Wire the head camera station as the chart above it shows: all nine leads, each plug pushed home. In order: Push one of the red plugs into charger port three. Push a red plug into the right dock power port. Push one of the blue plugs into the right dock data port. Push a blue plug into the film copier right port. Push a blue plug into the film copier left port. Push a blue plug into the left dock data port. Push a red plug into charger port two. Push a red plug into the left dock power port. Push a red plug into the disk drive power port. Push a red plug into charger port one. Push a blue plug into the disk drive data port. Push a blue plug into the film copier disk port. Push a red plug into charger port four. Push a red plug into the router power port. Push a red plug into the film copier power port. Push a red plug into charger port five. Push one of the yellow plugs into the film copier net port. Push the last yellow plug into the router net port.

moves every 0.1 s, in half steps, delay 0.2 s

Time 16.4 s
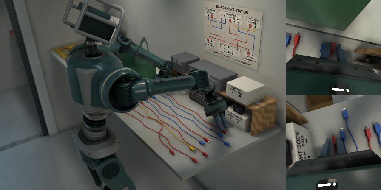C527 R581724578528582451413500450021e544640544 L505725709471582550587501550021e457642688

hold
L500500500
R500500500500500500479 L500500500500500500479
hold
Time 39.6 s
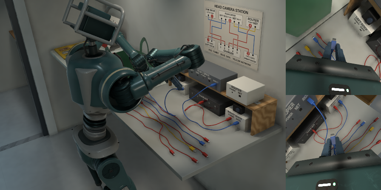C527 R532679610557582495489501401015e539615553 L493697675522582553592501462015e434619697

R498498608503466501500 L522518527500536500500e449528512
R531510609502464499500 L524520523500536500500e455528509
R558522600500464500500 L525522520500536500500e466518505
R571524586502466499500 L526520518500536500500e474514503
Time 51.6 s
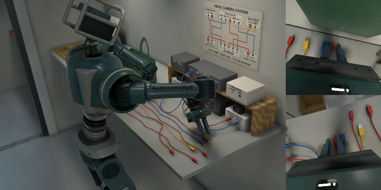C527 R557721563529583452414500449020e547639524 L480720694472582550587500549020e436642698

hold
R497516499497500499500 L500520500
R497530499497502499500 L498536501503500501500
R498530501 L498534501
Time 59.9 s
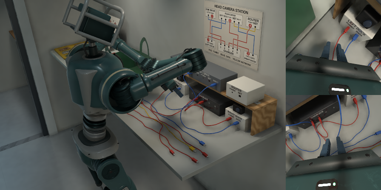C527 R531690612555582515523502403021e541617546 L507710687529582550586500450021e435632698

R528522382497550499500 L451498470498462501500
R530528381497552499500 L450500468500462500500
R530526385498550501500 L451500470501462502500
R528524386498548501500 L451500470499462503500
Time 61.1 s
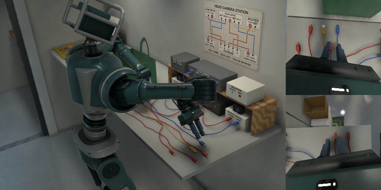C527 R548709539536583456422500437021e542629499 L477715669481582554594500534021e444642695

R503526494500510500500e499522503 L501512502500492500500
R502512499500504500500 L503504501
R502504499500502500500 L502502499
R500502500 L500502500500500500500
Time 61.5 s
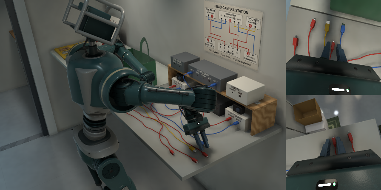C527 R550720535528583451413500451021e542636498 L477720669473582551588500547021e446646694

hold
hold
hold
R497504504499500498500 L502506499
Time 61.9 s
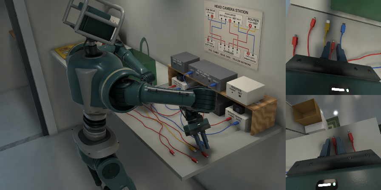C527 R551721535527583451412500452021e542637498 L477721669473582551588500547021e446647693

R497512506 L502514499500498500500
R500520504 L501520502
R501524502 L501524502
R500522500 L500522500
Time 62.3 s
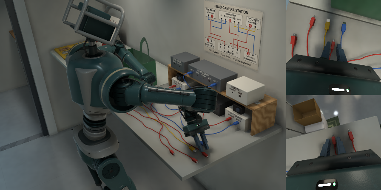C527 R550722536528582450412501452021e543638500 L477723668473582550588500548021e446647693

R500518500 L499518498
R500510500 L499510498
L500504500
hold
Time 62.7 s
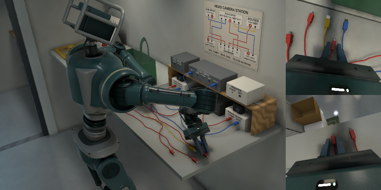C527 R550727536528582450412501452021e543640501 L477727668473582550588500548021e447650692

R500500500500500500479 L500500500500500500479
hold
hold
hold
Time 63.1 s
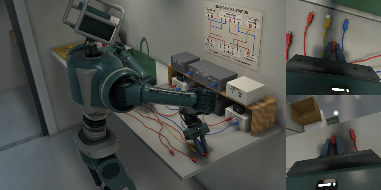C527 R550727536528582450412501452015e543640502 L477727669473582550588500548012e447650692

hold
hold
R497472502 L499488498
R492438502 L500474496500502500500
R486410503500492500500 L499462494500508500500
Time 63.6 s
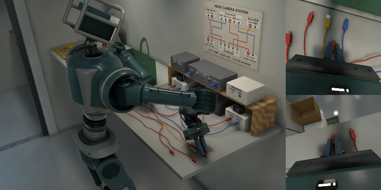C527 R550727536528582450412501452011e543640502 L477727668473582550588500548011e447650692

R483390507500484500500 L497456495500516500500
R481386520500478500500e490444483 L497452495500522500500e500456504
R478392535500474500500e497444506 L499452494500526500500e506444503
R476408559497472499500 L500452491501526502500e504452503
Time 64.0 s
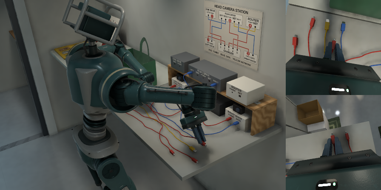C527 R548711537530582452415501448011e541632495 L477721667475582552590500544011e446646693

R472424586498472501500e515444581 L499450494501526502500
R470444603498472501500e514436607 L500450496498528501500
R471460612500472500500e503434617 L500452496498528501500
R472466614500470500500e493444616 L503452496500526500500
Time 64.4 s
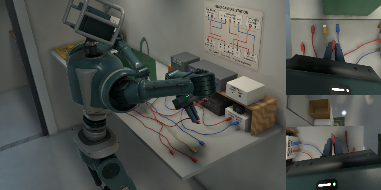C527 R542687550541582460429501430011e542620504 L476708666487582556597500522011e446635694

R472468614500470500500e488462605 L504450500500526500500
R470468615503472501500e477466599 L508450502500528500500
R470466615503472501500e466458595 L510452506500528500500
R470466615500472500500e463466587 L512452509500526500500
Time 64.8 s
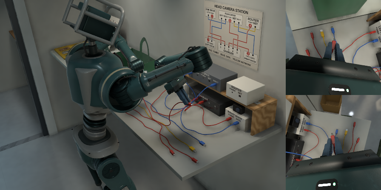C527 R536679575549582469446500416011e542608530 L477697665499582557600500501011e442628696

R471468612500472500500e465484581 L513454511500526500500
R472468614502470499500e466492574 L518456515502528499500
R470466615502470499500e462494571 L521456518502528499500
R470466615502470499500e460496568 L521458521500528500500
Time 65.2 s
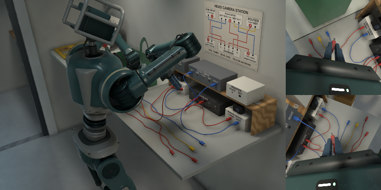C527 R529672600554582480465500406011e534601550 L479687667511582556598500480011e434622697

R472470614502472499500 L521460521500526500500
R476488614502472499500 L522462522499526498500
R481514611500470500500 L523462524499528498500
R496556587500470500500e485550547 L523462526500528500500
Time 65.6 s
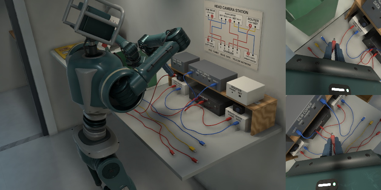C527 R523665623557582491484501401011e525600566 L483678671522582553592500462011e424618699

R512592555503472501500e509562525 L525464525500528500500
R525612532503470501500 L530468525502528499500
R527618519502470499500 L529472527502526499500
R530620520500472500500 L531480531500526500500
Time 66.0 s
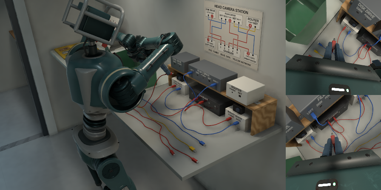C527 R520675645557582505509500400011e521610577 L489669677534582546581500441011e413618700

R537616525500472500500 L535492531500528500500
R548606537500470500500 L536510528502528499500
R557594546500470500500 L531522524502526499500
R556572540502476499500 L523524517500522500500
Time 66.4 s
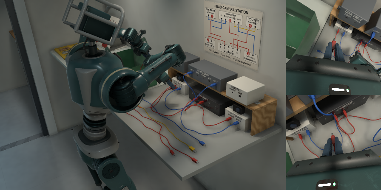C527 R527700651555582518530500405011e524624579 L496665683543582538567500425011e408620700

R547550527502482499500e509556491 L515522510500516500500
R535534513500488500500e512548484 L509516504500510500500
R524520503500494500500e507524492 L506510503500506500500
R514510501 L504504503500504500500
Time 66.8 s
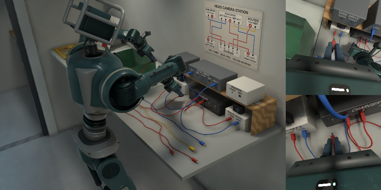C527 R538716660551582528547501412011e525638579 L502670687549582531553500415011e406623701

hold
R502502499
hold
hold
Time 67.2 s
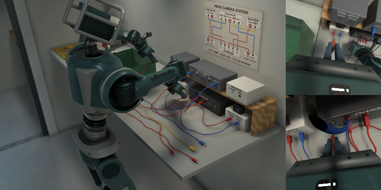C527 R541719661550582529550501413011e525641578 L503671687550582529550500414011e406623701

hold
R515500498501498502500
R530502497
R530502500
R522500506
R515500510
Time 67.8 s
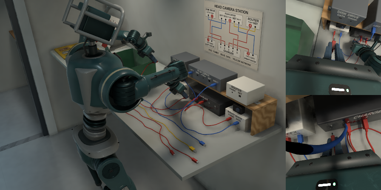C527 R544719661549582530550501414011e526641577 L503671687550582529550500414011e406623701

R512500509
R513500507
R516502507
R518502508
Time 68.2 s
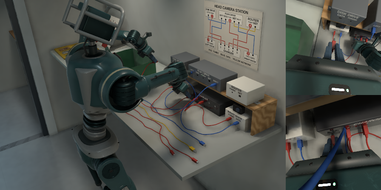C527 R548719662549582530550501414011e526643578 L503671687550582529550500414011e406623701

R522502511
R526502513
R526502513
hold
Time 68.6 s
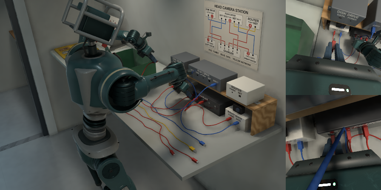C527 R550719663548582530550501414011e525644578 L503671687550582529550500414011e406623701

hold
hold
R515502506
R504502500
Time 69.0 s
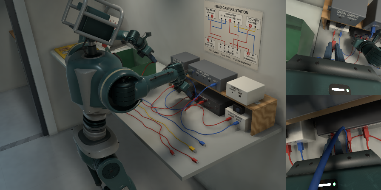C527 R550719663548583529550501413011e524644579 L502671687550582529550500414011e406623701

R501502497
R498502497
hold
hold
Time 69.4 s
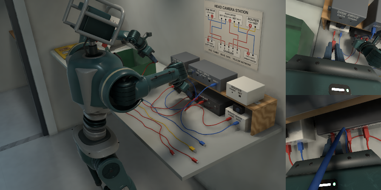C527 R550719663549582530551501414011e525643578 L503671687550582529550500414011e406623701

R498500497498500501513
hold
hold
R500500500
R497498499
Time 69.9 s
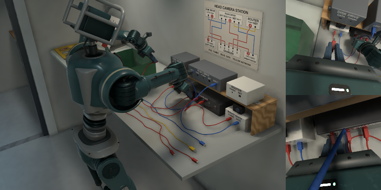C527 R550719663549582530551501414020e525643578 L503671687550582529550500414011e406623701

R479484491
R455468481
R425460480
R405456482
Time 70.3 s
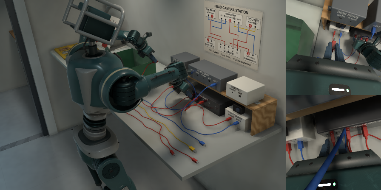C527 R548718662549582530551501414024e526641577 L503671687550582529550500414011e406623701

R406442475
R415428462500504500500
R425418452500514500500
R437420444500526500500
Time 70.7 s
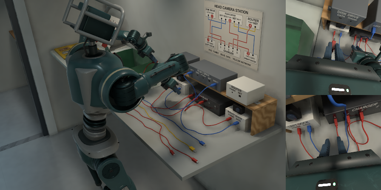C527 R530707657549582530551501414024e527631576 L503671687550582529550500414011e406623701

R457432423498536501500
R481450401498542501500 L503502498
R512476390498544501500 L523508483
R534496385498544501500 L546516468
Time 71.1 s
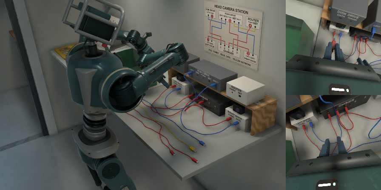C527 R516690644554582521535502406024e527619574 L503671687550582529550500414011e406623701

R546508385498544501500 L576528464
R549512386498544501500 L594538468
R549514386498546501500 L584538486500502500500
R549514386498546501500 L561530507
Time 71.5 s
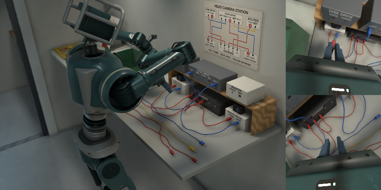C527 R521688619557582503503502400024e534615563 L513675682549582529550500414011e419622700

R547512387498544501500 L536520515
R545512391497542499500 L520512512
R537510411499534498500 L511504508
R527508437500524500500 L504502503
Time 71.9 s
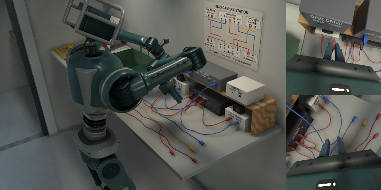C527 R530690597555583487474502403024e542616546 L527681681549582529550500413011e433624698

R514504467498514501500
hold
hold
hold
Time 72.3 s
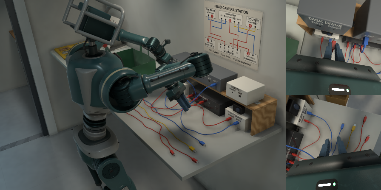C527 R538692579550583474452501412024e544617534 L529682682550582529550500413011e434624698

R500500500 L508500514
L516500525
L519500522
L518500515502500499500
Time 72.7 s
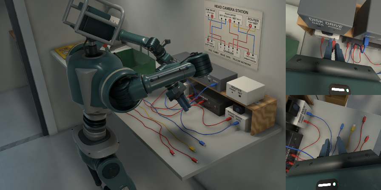C527 R538692579550582473452501412024e544617534 L529682683550582529550500413011e434624698

L515500510
L514500508
L513498507
L513500511
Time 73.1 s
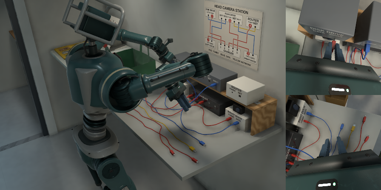C527 R538692579550582473452501412024e544617534 L533682687550582529550500413011e436625697

L516500512
L518500513
L522500515
L522500515
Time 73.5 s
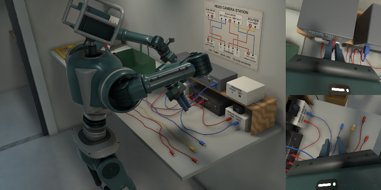C527 R537692579550582473452501412024e544617534 L535682687549582528549500413011e438625697

L519500514
hold
hold
hold
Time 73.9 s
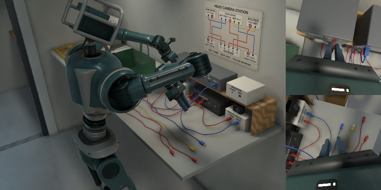C527 R537692579550582473452501412024e544617534 L536682688548583528550501413011e439625696

L512500509
L503500505
L501500502
L498500501
hold
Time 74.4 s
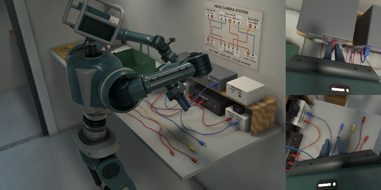C527 R538692579550582473452501412024e544617534 L536682688549583528549501413011e438625697

hold
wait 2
L498500501500500500513
hold
hold
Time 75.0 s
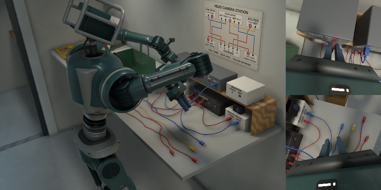C527 R538692579550582473452501412024e544617534 L536682688550582529549500413011e438625697

hold
R502502495 L492492493
R506502485 L478478485
R510504476500502500500 L458470478500492500500e477480504
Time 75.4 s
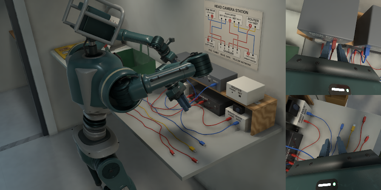C527 R538692580550582473452501412024e544617534 L535682688550582529549500413024e438625697

R515506469500508500500 L437472469500478500500e474476503
R518508463500512500500 L422480463500466500500e478478501
R517508461500514500500 L416490460500456500500e491488500
R517510461500516500500 L413500463498452501500e499492498
